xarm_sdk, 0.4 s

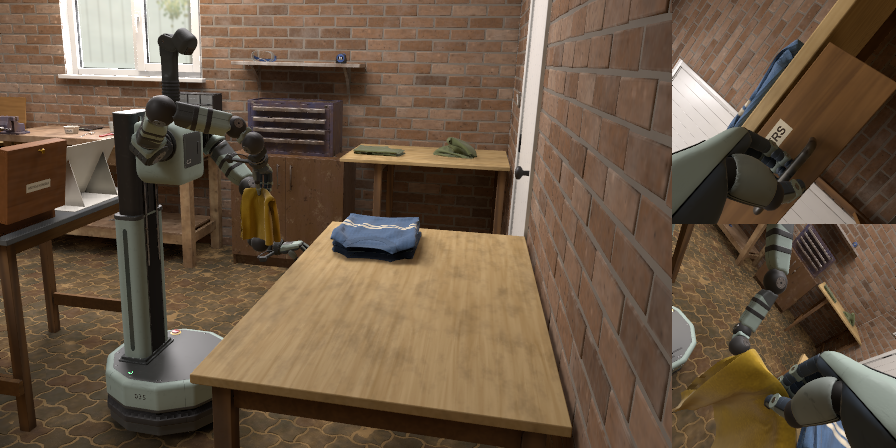R 472 -207 1005, 1 0 -100, 0 100 0, 0, tips 17 36 103, 18 49 106, 5 45 105, -11 42 103. L 585 -10 707, 72 0 -70, -70 1 -72, 9, tips 13 -28 105, 18 -50 105, 3 -50 105, -11 -50 102. Base. Camera 1154 -2104 1438, -21 94 -26, 97 22 2
right.set_servo_cartesian([471.5, -206.8, 1004.9, 179.7, 0.4, 179.9])
right.set_gripper_position(0)
right.move_thumb(16.5, 35.6, 103.5)
right.move_index(18.4, 48.7, 105.7)
right.move_middle(4.6, 45.2, 104.5)
right.move_ring(-10.9, 42.3, 102.7)
left.set_servo_cartesian([584.6, -10.1, 706.5, -134.3, 0.2, -90.6])
left.set_gripper_position(96)
left.move_thumb(12.8, -28.2, 104.6)
left.move_index(17.5, -50.0, 105.4)
left.move_middle(3.5, -49.9, 105.3)
left.move_ring(-10.5, -49.6, 102.1)
base.move(0.0, 0.0, 0.0)

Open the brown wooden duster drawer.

right.set_servo_cartesian([471.5, -206.8, 1005.0, 179.7, 0.4, 180.0])
right.move_thumb(17.4, 63.6, 87.2)
right.move_index(16.1, 27.7, 95.7)
right.move_middle(4.3, 37.8, 101.0)
right.move_ring(-10.6, 41.8, 102.2)
left.set_gripper_position(2)
left.move_thumb(12.9, -36.0, 104.7)
left.move_index(17.5, -43.1, 105.5)
left.move_middle(3.5, -42.4, 105.4)
left.move_ring(-10.7, -48.0, 101.5)
